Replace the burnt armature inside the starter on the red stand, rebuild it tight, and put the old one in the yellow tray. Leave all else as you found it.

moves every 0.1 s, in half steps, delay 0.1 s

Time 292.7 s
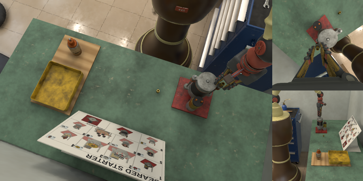C574 R590671309500600500460500592022e581524380

R499498501500622500500
R498498504500622500500
R498496504500622500500
R498496504499622499500
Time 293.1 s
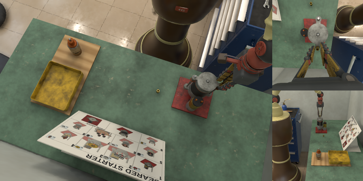C574 R590672309500600500545500589022e581524380

R497496503499622499500
R497496503500622500500
R497496503500620500500
R500498503500620500500
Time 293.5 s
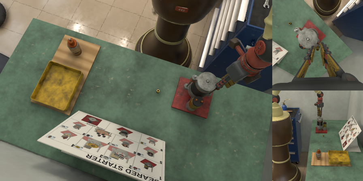C574 R590671309499600500597500523022e581524380

R498498504499622499500
R498496504499622499500
R498494504499622499500
R500496503500622500500
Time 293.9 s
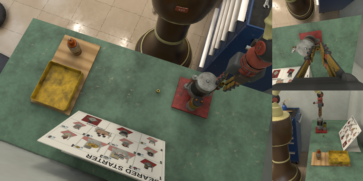C574 R590672309500600500580500440022e581524380

R500496503500622500500
R500498503499622499500
R500496503499622499500
R498496504499622499500
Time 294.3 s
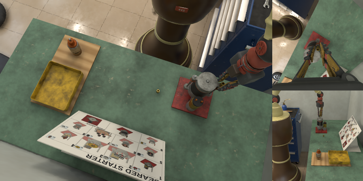C574 R590671309499600500516500401022e581524380

R499496501500620500500
R499496501500612500478
R499496501500574500500
hold
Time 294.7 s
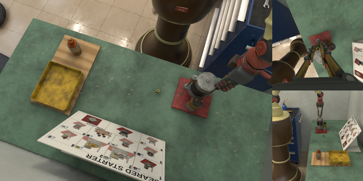C574 R590671309499600500431500427022e581524380

hold
R498496504499500499500
hold
hold
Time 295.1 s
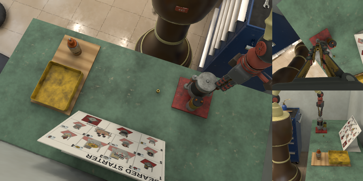C574 R590671309500600500427500432012e581524380

hold
hold
hold
R500496506500452500500
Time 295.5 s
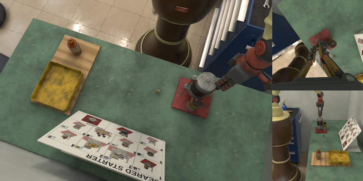C574 R590671309500600500427500432011e581524380

R500496506501402501500
R498496504501378501500
R498496504500378500500
R498496504500378500500
